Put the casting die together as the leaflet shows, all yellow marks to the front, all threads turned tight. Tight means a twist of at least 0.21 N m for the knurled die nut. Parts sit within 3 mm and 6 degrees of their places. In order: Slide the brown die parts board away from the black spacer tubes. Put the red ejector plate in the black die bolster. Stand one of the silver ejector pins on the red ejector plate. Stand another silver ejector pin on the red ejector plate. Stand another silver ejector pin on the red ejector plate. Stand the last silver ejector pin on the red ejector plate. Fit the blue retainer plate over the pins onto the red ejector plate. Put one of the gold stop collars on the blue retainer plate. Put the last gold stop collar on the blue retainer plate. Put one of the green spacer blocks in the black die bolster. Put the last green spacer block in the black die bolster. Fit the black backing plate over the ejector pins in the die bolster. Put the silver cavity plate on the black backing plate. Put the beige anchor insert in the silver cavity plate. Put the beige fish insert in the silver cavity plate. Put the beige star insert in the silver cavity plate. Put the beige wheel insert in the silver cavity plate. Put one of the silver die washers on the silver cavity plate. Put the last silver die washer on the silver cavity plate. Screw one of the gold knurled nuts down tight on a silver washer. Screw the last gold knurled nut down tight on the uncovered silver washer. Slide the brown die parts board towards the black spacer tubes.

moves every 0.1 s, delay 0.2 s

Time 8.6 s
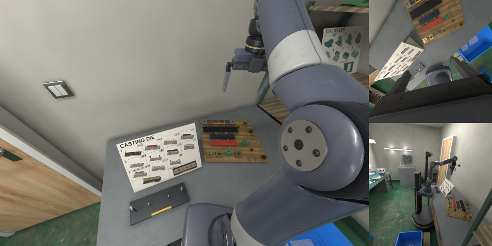C545 R553561349500600500599500485110e546529270 E509545

R515550527500498500460
R516552528500497500460
R516553528501497500460
R516553528501498500460
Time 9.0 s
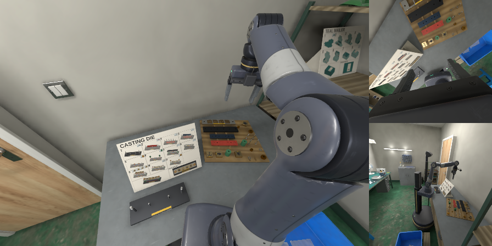C545 R558581360500600499599500487078e548531278 E509545

R516553528501498500460
R516554529501497500464
R516552528
R516552527500498500500
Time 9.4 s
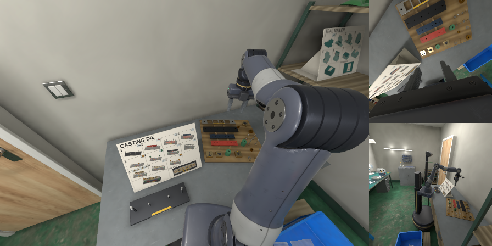C545 R565605372500600499600500491042e551537292 E509545

R516553528501497500500
R517554529501497500500
R517554528501497500500
R516552528501498499500
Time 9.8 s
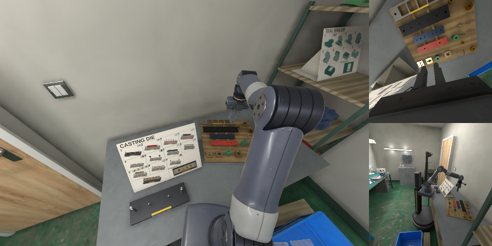C545 R572629385500600500600500495019e556547308 E509545

R516554528501498499500
R516554528501497500500
R515552527
R513548524501499500500
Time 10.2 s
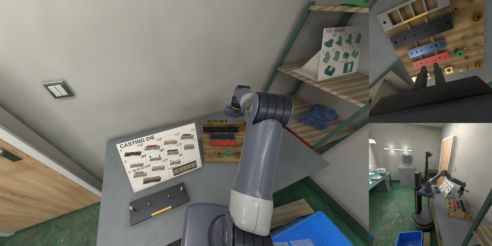C545 R579653397500600499600500499019e561564324 E509545

R511543519
R507534511501499500500
R502522504
R500510501
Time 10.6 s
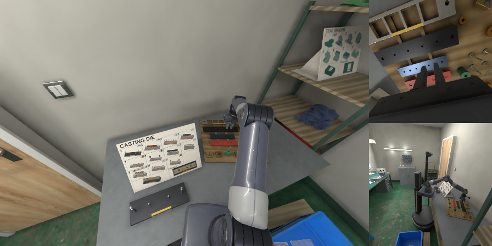C545 R584674407500600500600500501019e565580333 E509545

R500503500
hold
hold
hold
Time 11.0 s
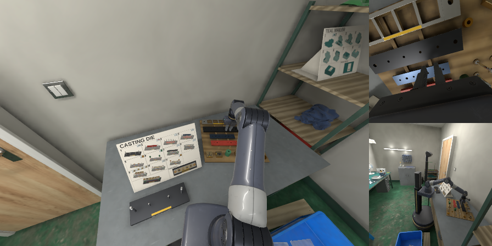C545 R584678408500600500600500501019e565582334 E509545

hold
R500498499
R500498498
hold
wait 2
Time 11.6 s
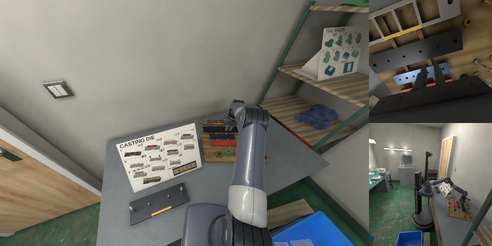C545 R584678407500600500600500501019e565582334 E509545

R499507500499500499500
R498516500
R498523499
R500523499
R500517499
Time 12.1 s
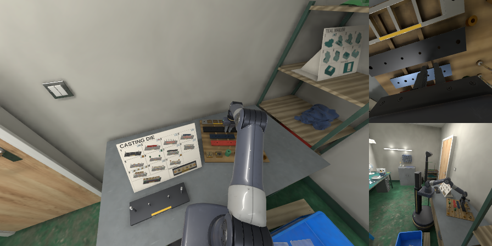C545 R584684408501600499600499501019e565585336 E509545

R500510499
R500504499
hold
hold
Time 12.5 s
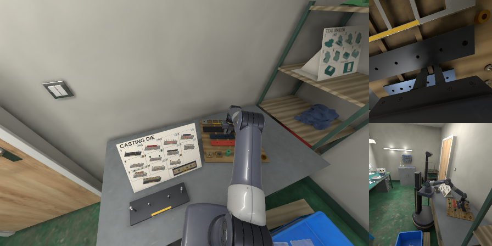C545 R584690408501600499600499501019e565589337 E509545

hold
R500499499500499500481
hold
hold
hold
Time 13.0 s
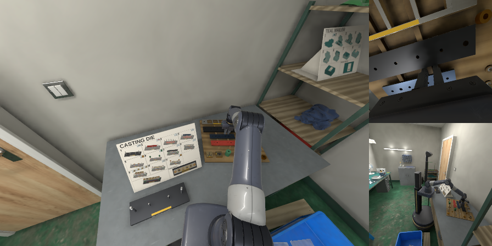C545 R584690408500600499600500502012e565589337 E509545

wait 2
R503499494
R505499488
R509499478500500499500
R512499469
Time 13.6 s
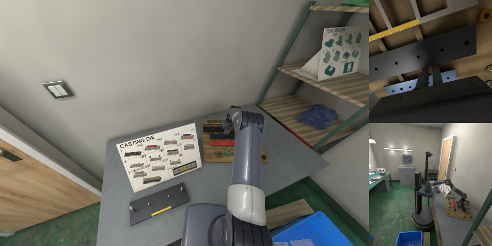C545 R584690407500600500600500501012e565587336 E509545

R514499465
R514499464497500500500
R514499464
R513499463497500500500
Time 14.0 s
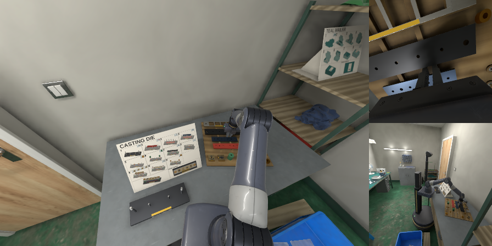C545 R588690397500600502600500500012e568578331 E509545

R513499464
R513499464497501500500
R512499466
R511499469
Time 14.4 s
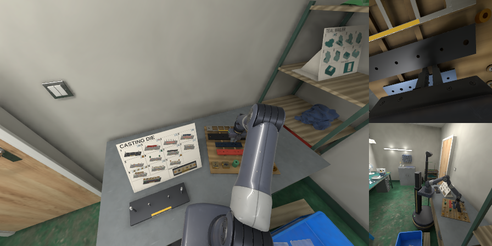C545 R592690385500600502600500500012e571571326 E509545

R509499474
R506499480
R503499489
R501499496
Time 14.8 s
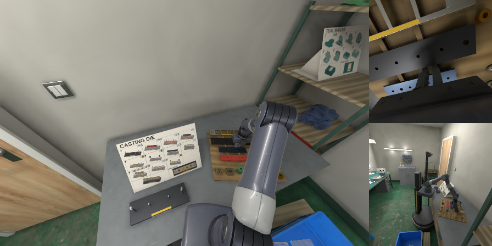C545 R596690376500600502600500499012e574568323 E509545

hold
hold
R500499497498500499510
R500499497498500499508
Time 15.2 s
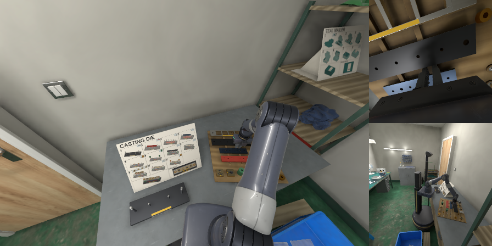C545 R596690375500600501600500499012e574568323 E509545

R500499499
hold
R500500499
hold
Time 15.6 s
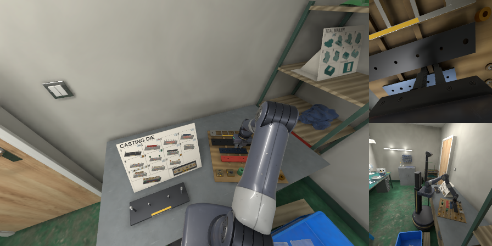C545 R596690375501600499600499499020e573568324 E509545

hold
R500483499500498500532
R500468499500495500500
R499468497501486500500
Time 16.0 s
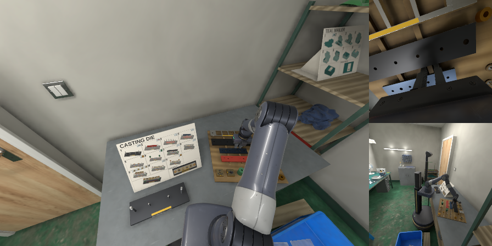C545 R596687375501600499600499500021e573567322 E509545

R499476496500477501500
R498479494500472501500
R496482491500472500500
R494485487500471500500
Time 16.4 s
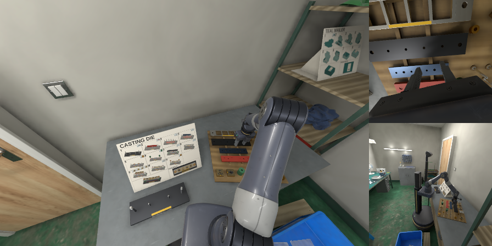C545 R596676374500600500595500530052e571559317 E509545

R493489485500472500500
R493493483500472500500
R493496482500472500500
R492498481500471500500
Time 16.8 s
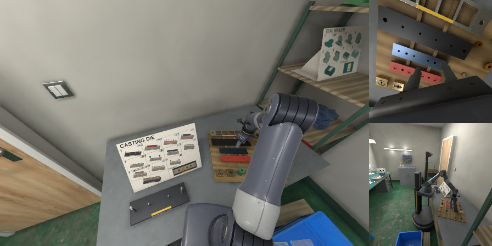C545 R593671368500600500574500567052e569553312 E509545

R492500481500471500500
R492501482500472500500
R492502481500472500500
R492503481500472500500
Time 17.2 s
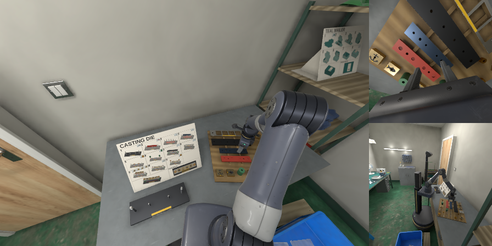C545 R589671360500600500539500592052e567549308 E509545

R492506482500474500500
R494512487500482500500
R497517492500492500500
R499512496
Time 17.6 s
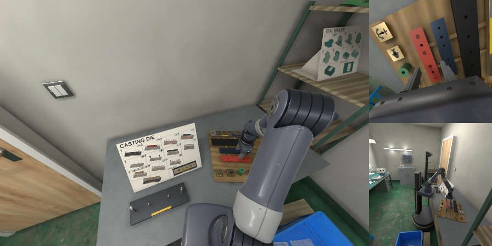C545 R586674353500600500503500600052e566548306 E509545

R500504498
hold
hold
R500515500499500500500
R499529500
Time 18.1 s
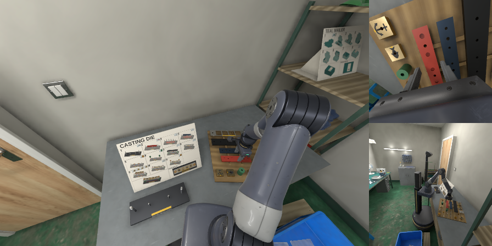C545 R586677352500600500501500600052e567549308 E509545

R499525500
R500513499
R501504499
R500501499
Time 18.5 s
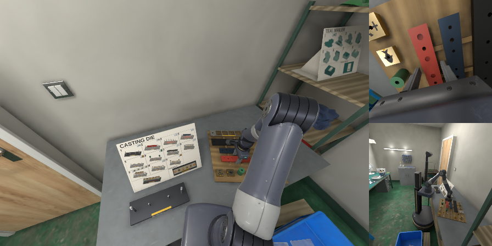C545 R586687352500600499501501600052e569555313 E509545

hold
hold
R500499499500500500460
R500499499500500500460
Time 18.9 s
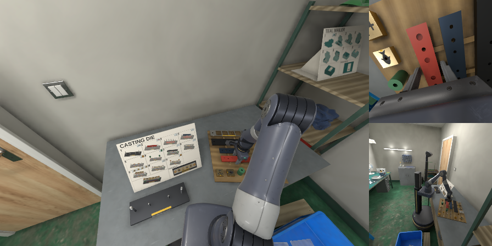C545 R586687352500600499501501600052e569555314 E509545

R500500499500500500460
R500500499500500500490
R500500499500500500490
R500500499500500500490
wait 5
R495486497
R486473492
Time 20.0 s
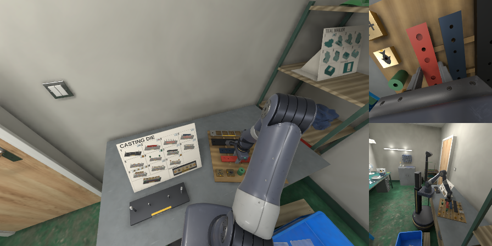C545 R586687352500600499501501600040e569555314 E509545

R468472483500499500500
R452478474500497500500
R445483470500496500500
R445486469500495500500
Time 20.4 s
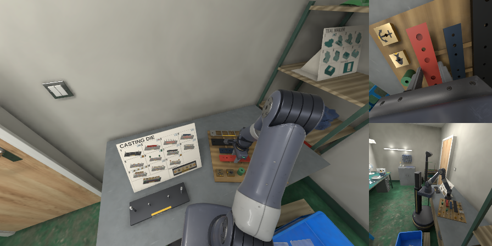C545 R575679346500600499500501600040e560545305 E509545

R444487469500494501500
R444487469500494501500
R444487470500495501500
R443487469500495501500
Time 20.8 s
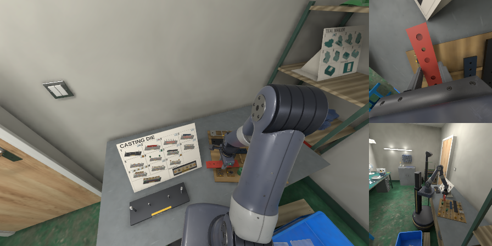C545 R551673333501600499492501600040e546538295 E509545

R444487469500494500500
R444487469500494500500
R443487469500495501500
R443487469500495501500
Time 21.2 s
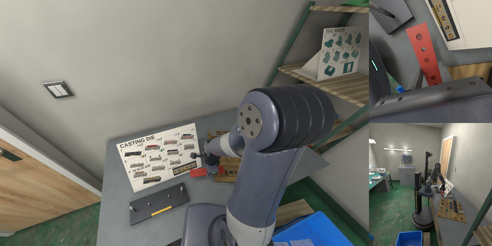C545 R527668320501600500484500599040e535533282 E509545

R444488470500494501500
R444488470500494501500
R444487470499495501500
R444488470499495501500
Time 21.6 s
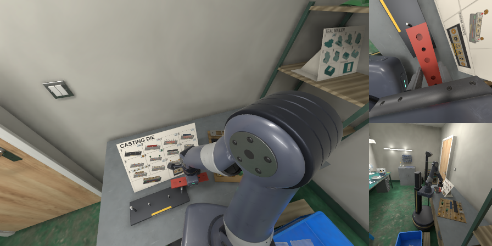C545 R503663306501600500476500597040e528531272 E509545

R444496469499494501500
R446506471500495501500
R461523480500496501500
R478535489
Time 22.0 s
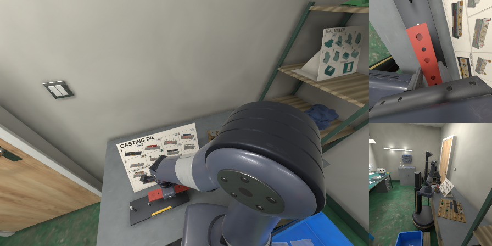C545 R478661293501600500468500595040e517534269 E509545

R491534495
R498524499
R500513500
R500504500
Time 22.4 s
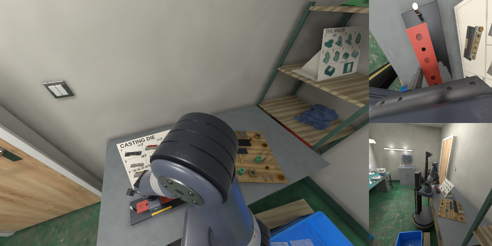C545 R470675288500600500466500594040e503541273 E509545

hold
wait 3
R501499501
R502499501
hold
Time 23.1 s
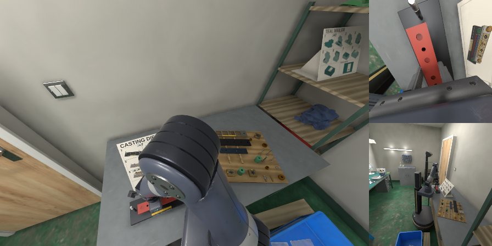C545 R470678289500600500466500594040e501542274 E509545

hold
hold
R501496505500499500500
R502495510
R502497508499500501500
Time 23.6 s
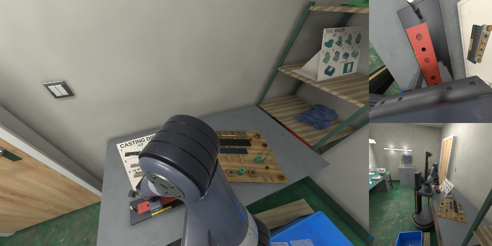C545 R470678289500600500465500594040e501542275 E509545

R501500503
R501503500
R501507499
R501516499
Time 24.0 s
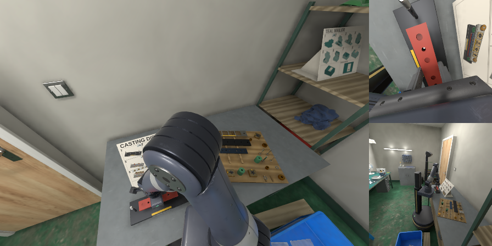C545 R470678292499600499465501594040e501542276 E509545

R500523500
R501518500
R501508500
R501501500
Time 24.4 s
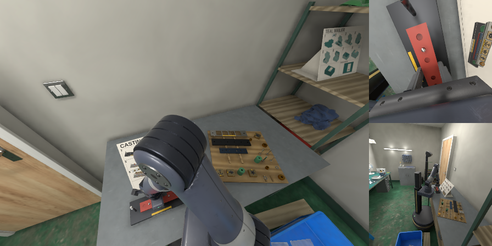C545 R470686292500600499465501594040e494548280 E509545

hold
hold
R501501500500500500510
R501501500500500500508
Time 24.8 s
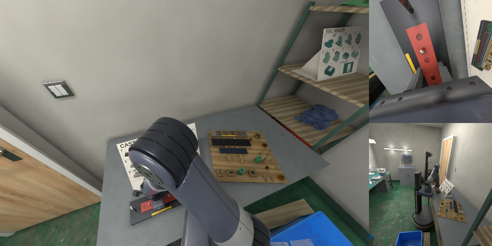C545 R470688292500600499465501594040e494548280 E509545

hold
hold
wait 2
R501481500
R502462500
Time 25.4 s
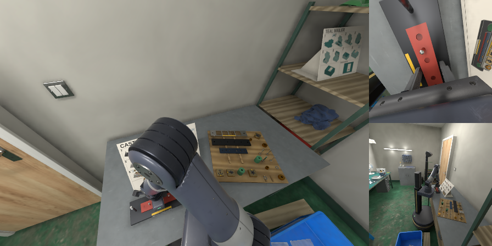C545 R470688292500600499465501594048e493549280 E509545

R510450504
R521450511
R536463521500499500500
R550479528
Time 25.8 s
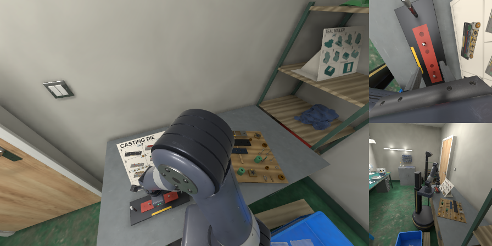C545 R475668294499600499465500594048e511536273 E509545

R557491532
R558498532
R558501531501500499500
R560501530
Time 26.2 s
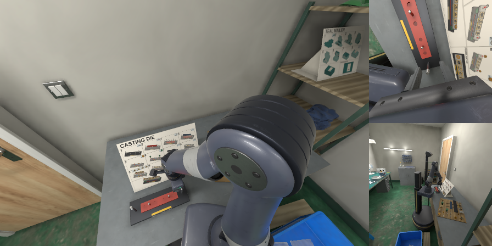C545 R497663307499600499464501593048e527532274 E509545

R560501528
R562501528
R562501527
R562501526501499498500
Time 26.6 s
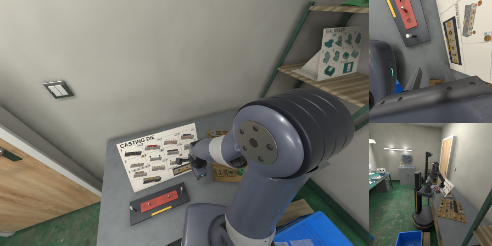C545 R523663320499600499464500593048e536532279 E509545

R562501524
R563501523
R564501522
R563502521
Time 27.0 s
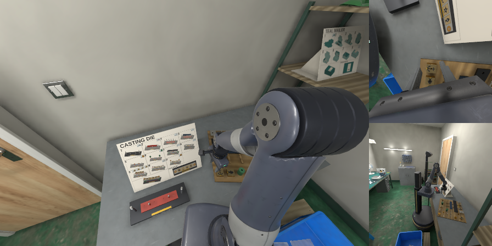C545 R549663330500600500464500593048e546533285 E509545

R565501520
R564501518500499499500
R564501516
R566502516
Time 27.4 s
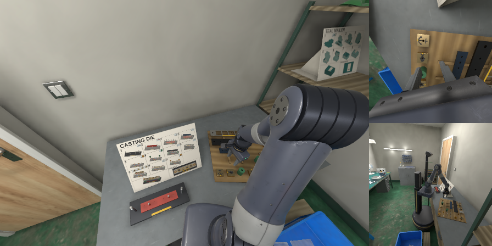C545 R576664339500600500463500593048e558537292 E509545

R565501515
R565501513
R564502512
R564503511
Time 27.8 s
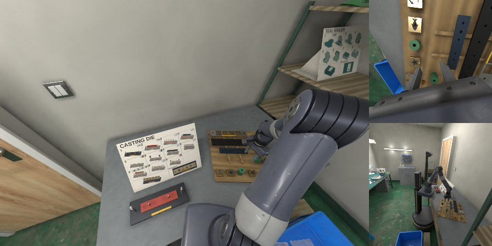C545 R604664346500600500463500593048e572544297 E509545

R559505510
R549508508
R531513505
R512516501
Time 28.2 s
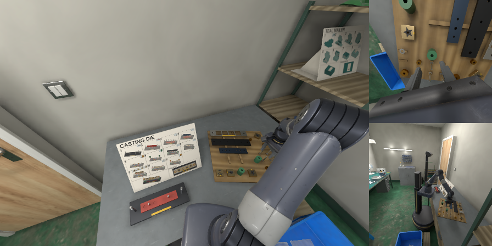C545 R629666350500600499463500593048e586554302 E509545

R502511500
hold
hold
hold
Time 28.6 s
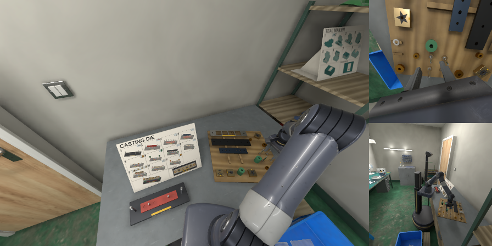C545 R632671351500600499463501593048e589557304 E509545

hold
hold
hold
R499499499
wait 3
R498516500500500500470
R498531500
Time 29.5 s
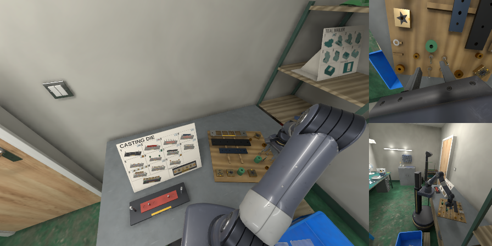C545 R632671351500600500463500593048e588557304 E509545

R498527500
R499513499
hold
R500501499
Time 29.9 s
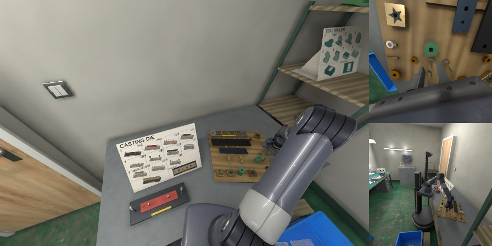C545 R631680351500600499463501593022e591562307 E509545

hold
hold
R499499499500500499482
hold
hold
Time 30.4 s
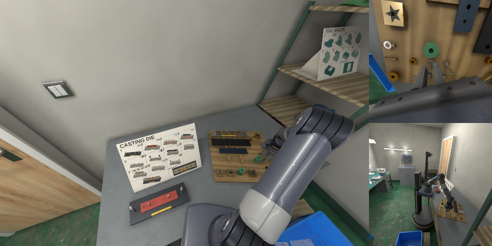C545 R632681351500600500463501593018e591562307 E509545

hold
hold
R500499500
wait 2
R499480499
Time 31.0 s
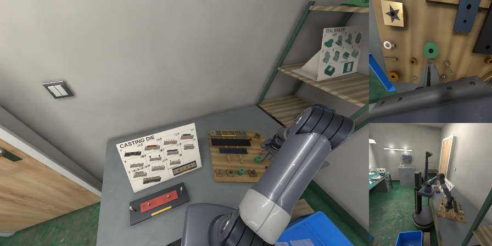C545 R631681351501600499463501593004e591562307 E509545

R496461498
R479455495
R460460492
R445472489499500500500
